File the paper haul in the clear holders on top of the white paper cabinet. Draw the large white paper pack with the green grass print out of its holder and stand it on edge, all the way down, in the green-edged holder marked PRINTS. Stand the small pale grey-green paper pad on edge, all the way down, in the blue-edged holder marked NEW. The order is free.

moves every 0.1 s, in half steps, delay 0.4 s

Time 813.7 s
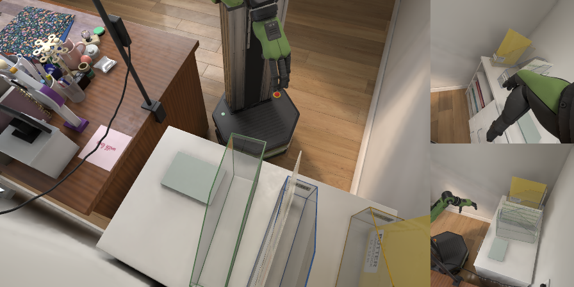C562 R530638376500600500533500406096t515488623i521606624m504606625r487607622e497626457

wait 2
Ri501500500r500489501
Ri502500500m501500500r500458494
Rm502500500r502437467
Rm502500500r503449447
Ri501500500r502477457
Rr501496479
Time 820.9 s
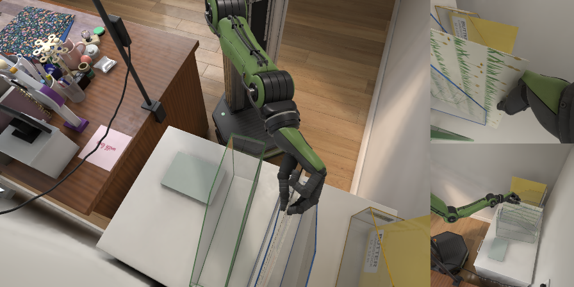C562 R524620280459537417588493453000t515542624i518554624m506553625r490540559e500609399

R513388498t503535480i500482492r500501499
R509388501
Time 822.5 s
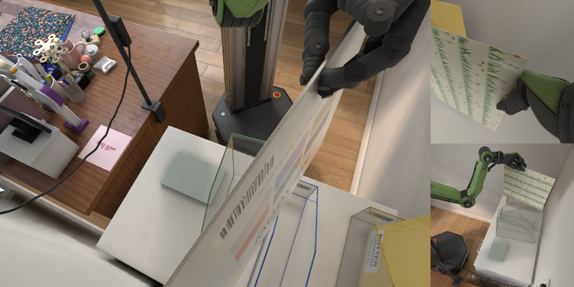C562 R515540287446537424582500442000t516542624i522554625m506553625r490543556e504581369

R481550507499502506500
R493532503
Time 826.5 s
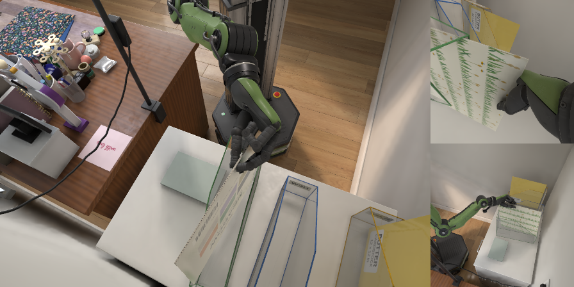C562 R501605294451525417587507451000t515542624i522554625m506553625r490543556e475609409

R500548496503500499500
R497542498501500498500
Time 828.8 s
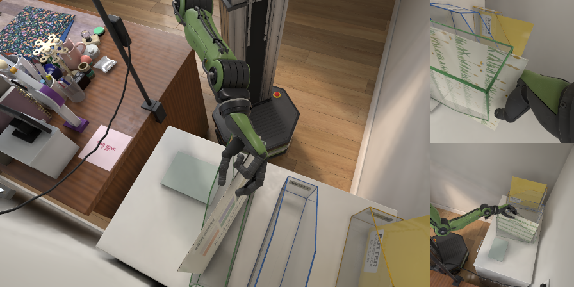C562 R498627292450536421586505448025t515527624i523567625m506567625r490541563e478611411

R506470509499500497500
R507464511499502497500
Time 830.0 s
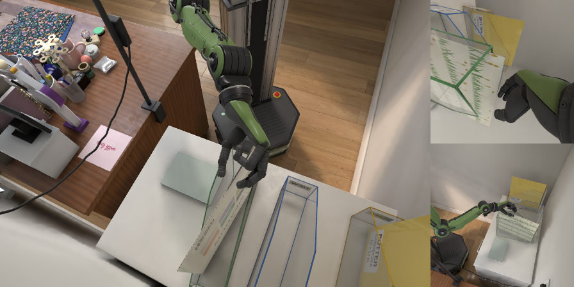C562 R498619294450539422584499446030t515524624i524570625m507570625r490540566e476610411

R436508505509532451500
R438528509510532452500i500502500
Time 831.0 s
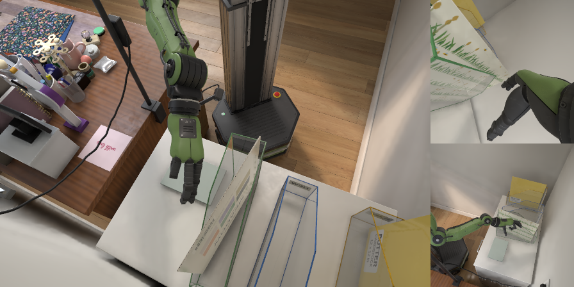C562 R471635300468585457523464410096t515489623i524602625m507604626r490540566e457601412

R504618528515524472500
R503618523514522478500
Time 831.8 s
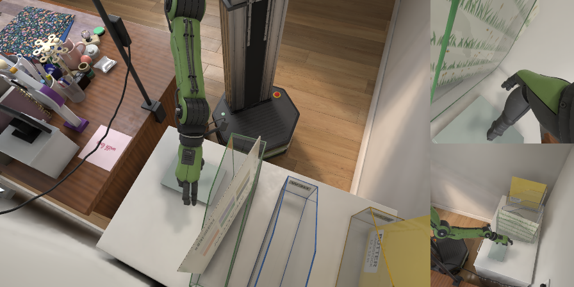C562 R471683311494599485480484403096t515489623i524602625m507604626r490540566e473609411

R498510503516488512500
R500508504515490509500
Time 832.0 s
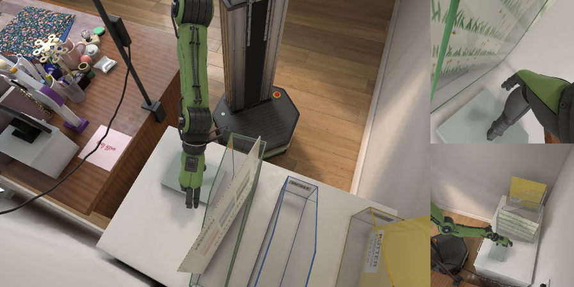C562 R471689311488599494484492402096t515489623i524602625m507604626r490540566e479608404

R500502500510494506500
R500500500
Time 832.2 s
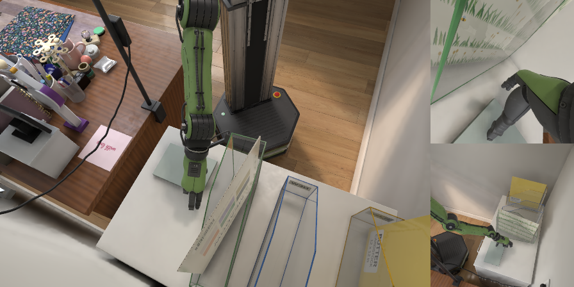C562 R470692312481598503488501401096t515489623i524602625m507604626r490540566e482606398

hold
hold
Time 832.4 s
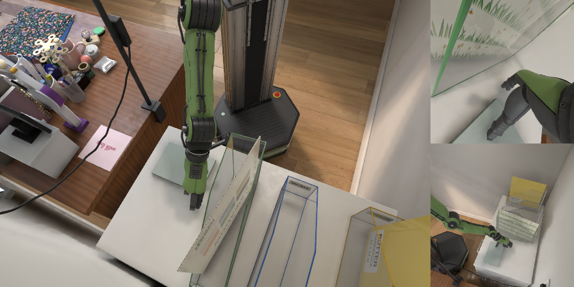C562 R470693313477597507492506400096t515489623i524602625m507604626r490540566e484604395

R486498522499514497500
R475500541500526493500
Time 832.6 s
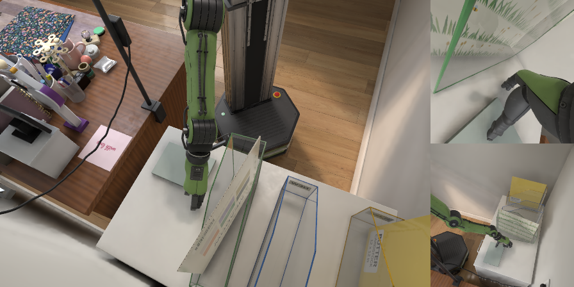C562 R470693313476596510494509401096t515489623i524602625m507604626r490540566e486603393

R473502552501528494500
R484502546503520495500
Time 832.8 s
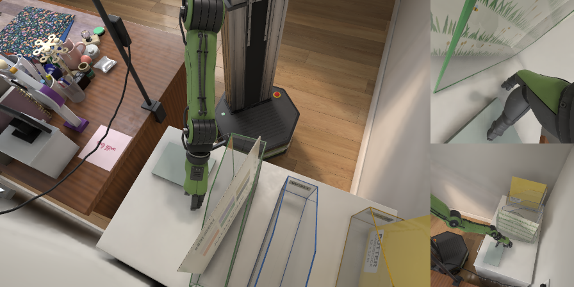C562 R470693313476596510494509401096t515489623i524602625m507604626r490540566e486603393

R498502538506504501500
R514502532510492506500
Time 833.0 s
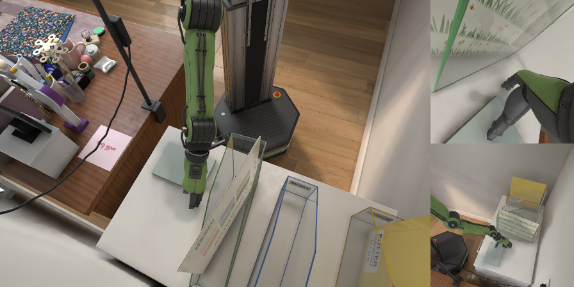C562 R468693315478597511488509401096t515489623i524602625m507604626r490540566e484604395

R526498530511482509500
R531496538511476509500
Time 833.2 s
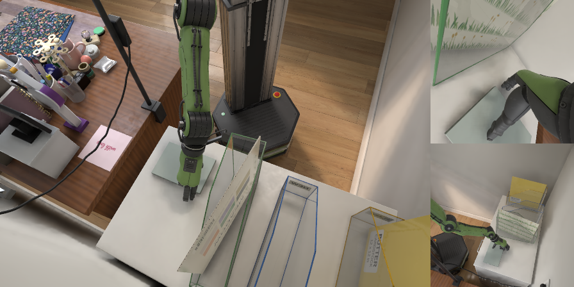C562 R466693320481597514480510403096t515489623i524602625m507604626r490540566e481607400

R533494546515466514500
R533492553523458516500i500502499
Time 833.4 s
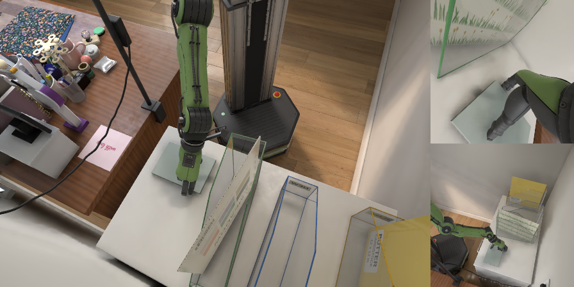C562 R466693324480597516479512403096t515489623i524603625m507604626r490540566e479608404

R536488557531456519500
R535488559534458518500
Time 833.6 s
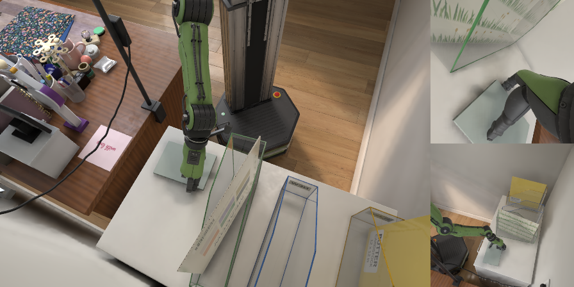C562 R469693327476595518486515402096t515489623i523603625m507604626r490540566e478609407

R528488562532458517500i501503499
R521490566528456515500
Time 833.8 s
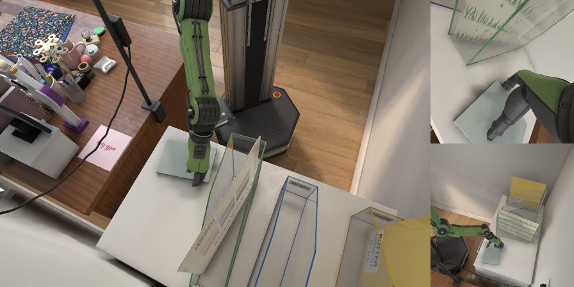C562 R471692332469593520497520402096t515489623i524603625m507604626r490540566e478611412

R511492570519452514500i501504499
R504496570512452512500i501503499
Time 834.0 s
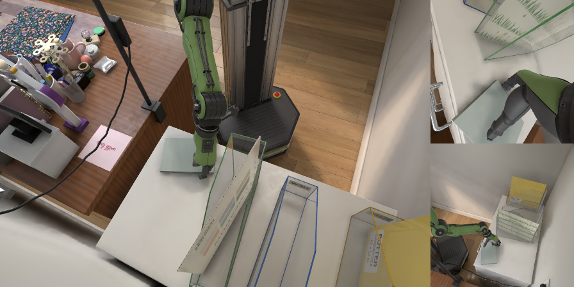C562 R474690339459588525510531406096t515489623i523602626m507604626r490540566e478613416

R499498563506460509500i500502499
R498498546501472505500
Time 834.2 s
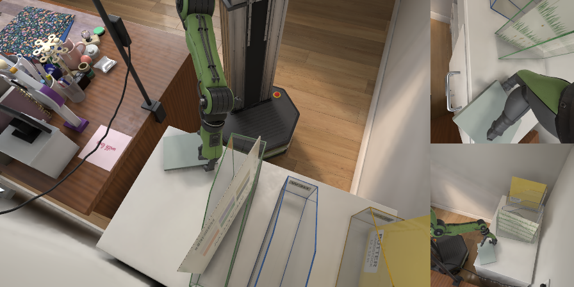C562 R476689345450582527522542412096t515489623i523602625m507604626r490540566e479614419

R499500525501484503500i500499500
hold
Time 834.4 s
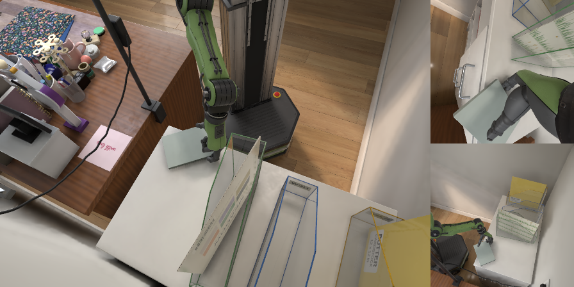C562 R477688352442578522535548420096t515489623i524605624m507604626r490540566e478615424

Ri500498501
Ri500498501
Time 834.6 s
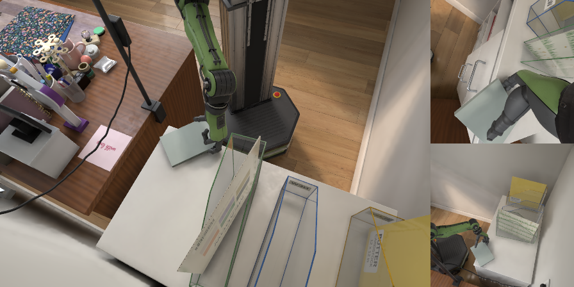C562 R477688358437576515544551426096t515489623i524606624m507604626r490540566e476615432

R501496498t500507501i500492502m500496500
R504480493497498501500t500515501i500486501m500489500
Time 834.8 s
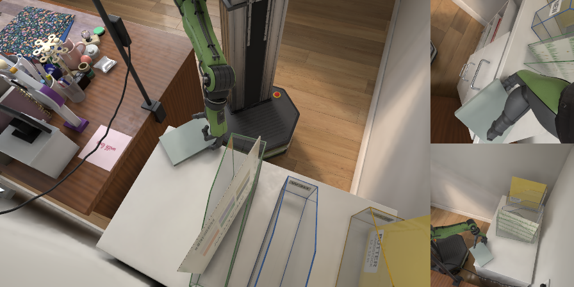C562 R476688360436576512547551428096t515489623i524606624m507604626r490540566e474615435

R508464486496492502500i500496501m500489500
R513456487495484504500t500511500i500505500m500489500
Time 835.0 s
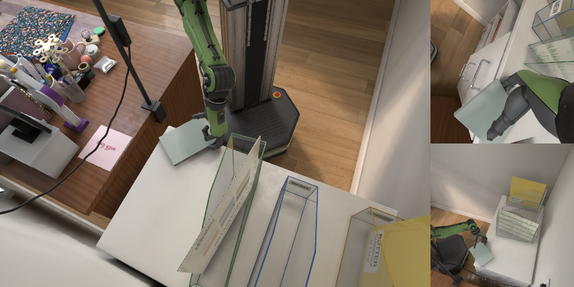C562 R476688360436576513547551428096t515489623i524606624m507604626r490540566e474615435

R515456490497476505500t500511500m500488500
R515468502496466507500t500506500m500488500
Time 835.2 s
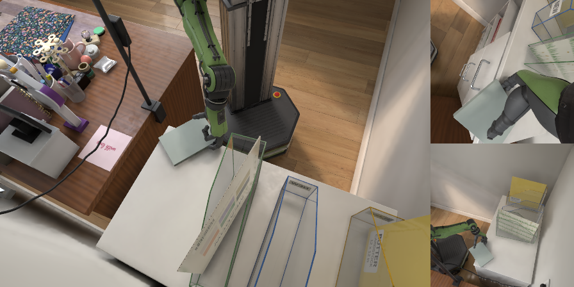C562 R476687360436576513547551428093t515493624i524601625m507602626r490540566e474615435

R516482512497456510500t500505500i500502500m500490500
R517502527497444512500t500503500
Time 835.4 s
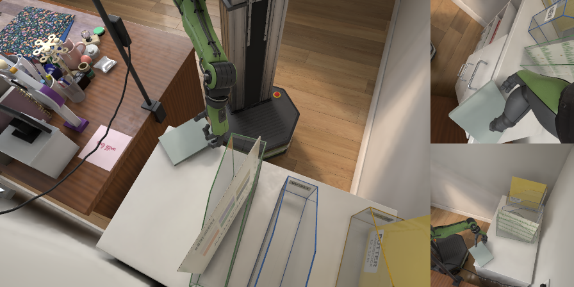C562 R477683358435576509549550429077t515503625i524597626m507594626r490540566e473615435

R515514537496436514500
R511526547495434516500t500503500
